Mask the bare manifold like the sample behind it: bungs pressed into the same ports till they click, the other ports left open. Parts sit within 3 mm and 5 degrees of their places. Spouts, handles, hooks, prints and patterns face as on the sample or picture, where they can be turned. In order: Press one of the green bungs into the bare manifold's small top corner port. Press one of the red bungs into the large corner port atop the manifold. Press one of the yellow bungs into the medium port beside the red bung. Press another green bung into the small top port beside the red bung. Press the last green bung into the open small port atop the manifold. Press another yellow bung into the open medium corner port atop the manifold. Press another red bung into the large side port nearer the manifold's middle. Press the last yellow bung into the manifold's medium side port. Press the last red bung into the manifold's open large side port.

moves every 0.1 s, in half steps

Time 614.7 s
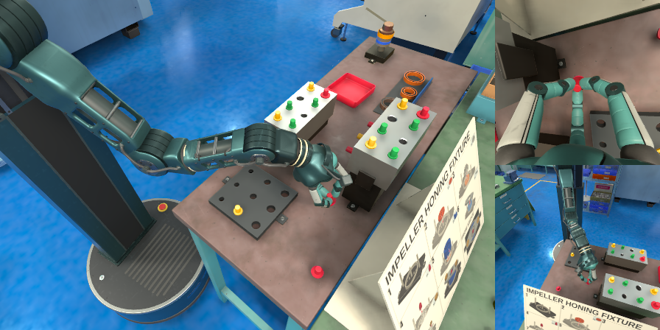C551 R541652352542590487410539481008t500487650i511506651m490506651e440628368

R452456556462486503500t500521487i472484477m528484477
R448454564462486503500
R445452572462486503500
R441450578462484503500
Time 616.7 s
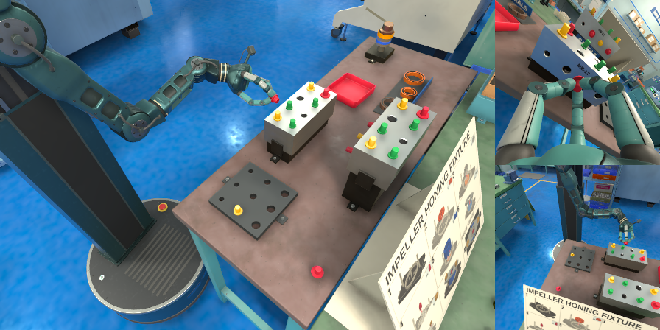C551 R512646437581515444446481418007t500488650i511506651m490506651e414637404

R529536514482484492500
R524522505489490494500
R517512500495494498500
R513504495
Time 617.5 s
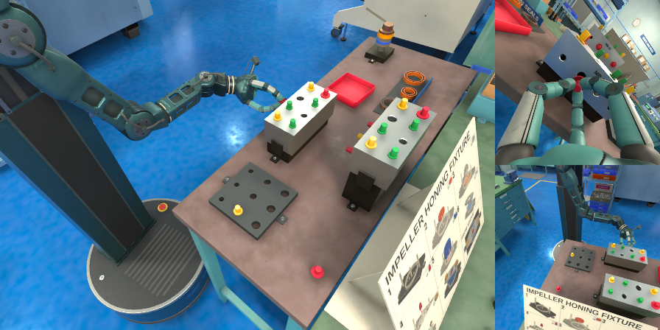C551 R518652439586505449452475416007t500488650i511506651m490506651e416636404

hold
R504500494
R509500490
R513500488
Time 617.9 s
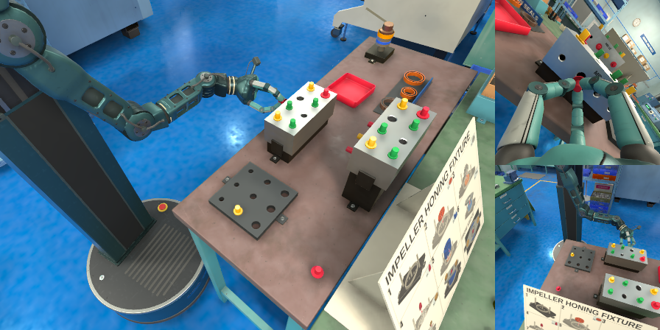C551 R519652438586505449452475416007t500488650i511506651m490506651e417636404

R513500488
R513500488
R513500488
R514498488
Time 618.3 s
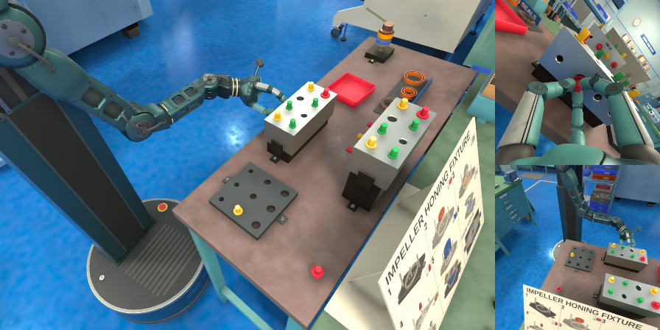C551 R522652435586505449452475416007t500488650i511506651m490506651e418636403

R516498487500502500500
R519500484500504500500
R522500480500506500500
R523500478
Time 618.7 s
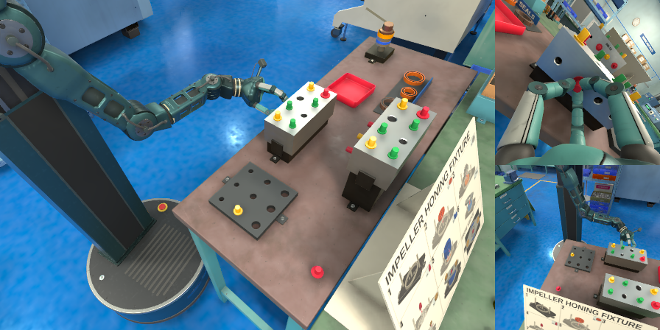C551 R523652435586505449452475416007t500488650i511506650m490506650e419635404

R525500472499506498500
R524502473
hold
hold
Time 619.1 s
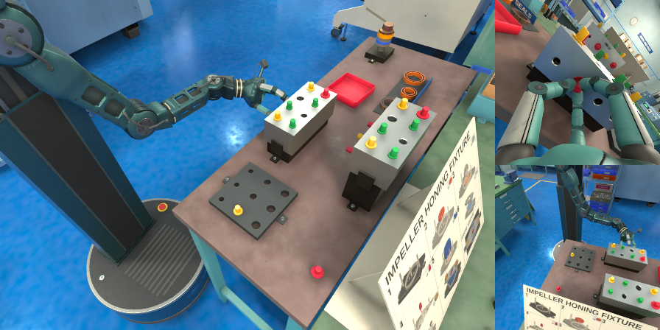C551 R524652434585504447450475417007t500488650i511506650m490506649e420635404

R512498487
R506498493t500516491i478487485m522487485
R503498497t500506497i492495496m508495496
R500498500t500499500i500500501m500500499
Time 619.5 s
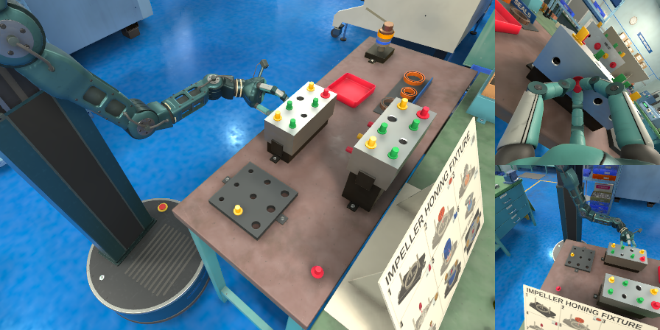C551 R524652434585504447449475418008t500488650i511506650m490506650e420635404

R498498501t500499500i501500500m499500500
R494498502t500499499i501501499m499500499
R483498511t500500499
R473498518501500502500
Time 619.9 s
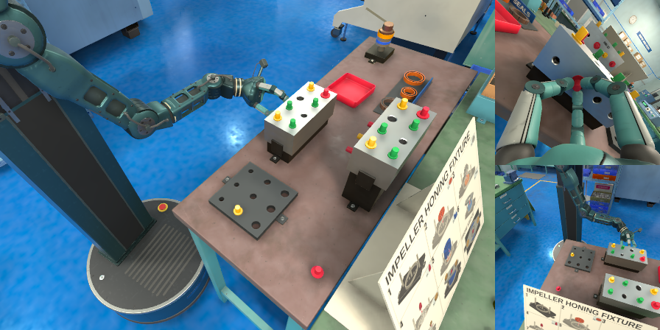C551 R523651434584504446448475418013t500485650i512507650m488507650e419635405

R465496514504502505500
R462496503509506507500t500499501i502501501m498501501
R460492486516512513500t500497502i503502502m496502502
R456492472523518519500t500496502i504502502m496503502
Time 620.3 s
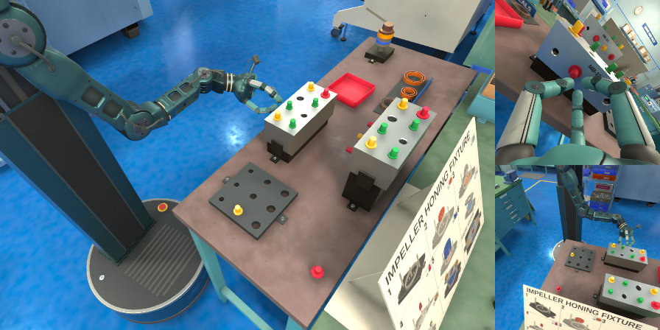C551 R515651435581512443447477419015t500484650i514508651m486508651e415636404

R454490456527520524500t500496502
R452490446529518523500i502501501m498501501
R450490432529518523500
R453492422529516523500m499501501
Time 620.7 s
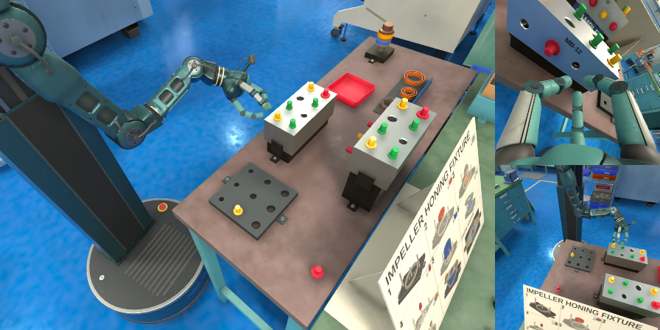C551 R505650425570537439440484422022t500480652i517510652m484510652e411639398

R455492410531514522500
R458492403532514519500
R461492393532512519500
R465494389532510519500
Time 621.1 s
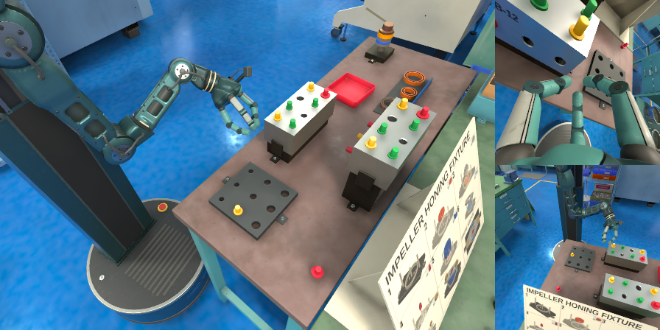C551 R495649405557560444435492425023t500480652i517510652m483510653e405642387

R469498387534508519500
R472500388534508519500
R473502392535508516500
R475502398535508516500
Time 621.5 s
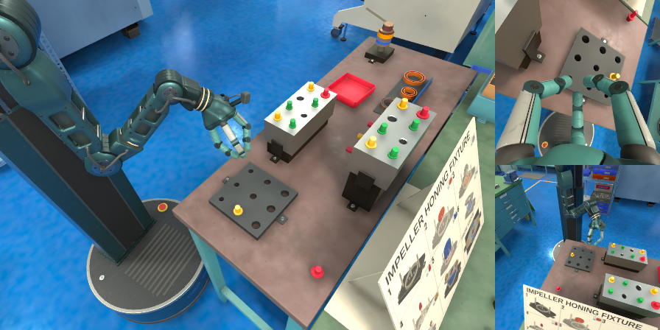C551 R489649382545579459431501427023t500480652i517510652m483510653e399643380

R479504401534506514500
R483506405531502513500
R486510413528500510500
R489510420523500508500
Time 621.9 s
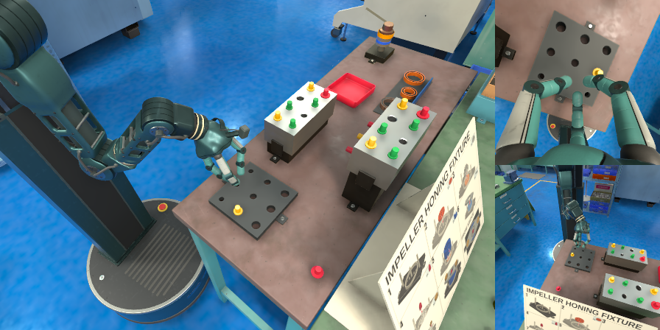C551 R485651364537590478430512430023t500480652i517510652m483510653e402643376

R492512434520500507500
R495512446516500507500
R497514462510500504500
R501514476505500502500
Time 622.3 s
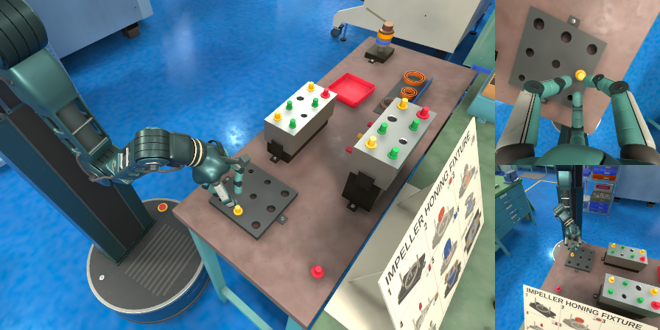C551 R483653352533594489429517431023t500480652i517510652m483510653e405642372

R502514488503500501500
R503512497
R503508501
R503506501
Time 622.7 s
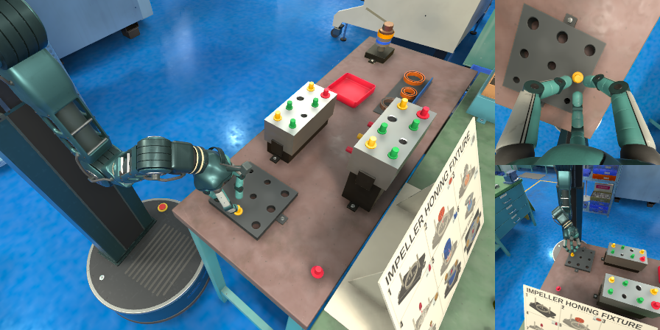C551 R484656351533594490429518432023t500480652i517510652m483510653e405642371

hold
hold
hold
R504508498
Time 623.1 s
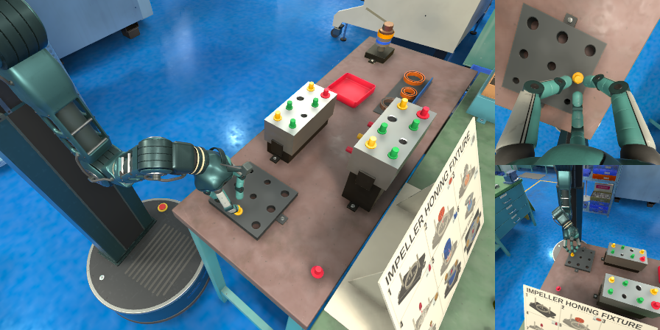C551 R484656351533594490429517432023t500480652i517510652m483510653e405642371

R507520495
R509526494
R509526496t500502500i498499500m503498500
R508518499t500505500i496498500m505497500
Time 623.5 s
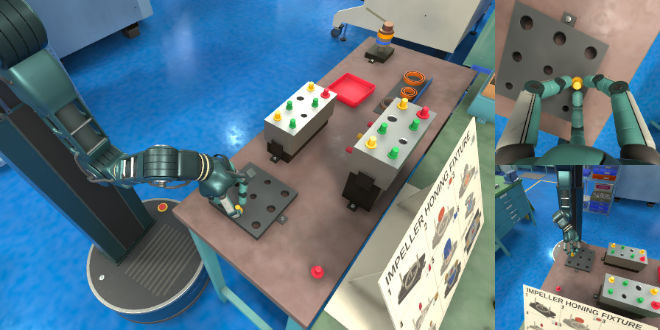C551 R486662350533594490429517432020t500481652i516509652m484509653e404642372

R504510500
R502504499t500505500i496498500m505497500
Rt500505500i496498500m505497500
R500498500t500499500i498499500m501500500
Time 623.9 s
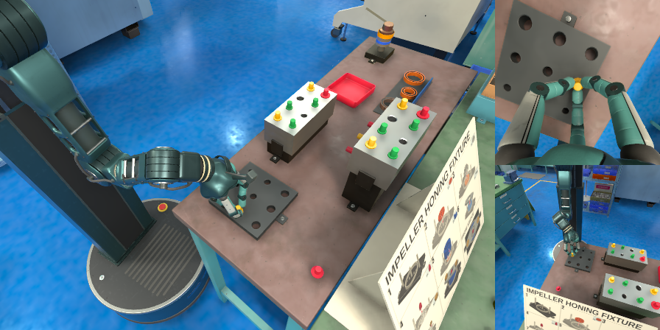C551 R486662350533594490429517432012t500486653i513507653m488507654e404642372

R500494500t500509495i487493493m513493492
R500482500t500520488i476486482m525486481
R501472502498500501500t500527483i469482473m532481472
R501468508492498497500i470482475m531482474
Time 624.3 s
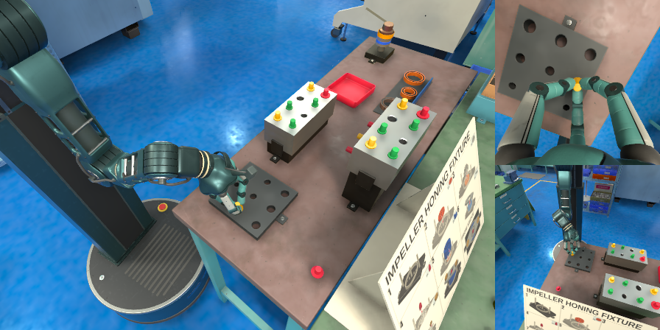C551 R486659350533594490429517431008t500487652i511506651m490506652e405642371

R499472520484496493500t500523486i473484479m528484478
R499478535476494488500t500518490i479488485m522487485
R501480549470492484500
R502484562467490483500
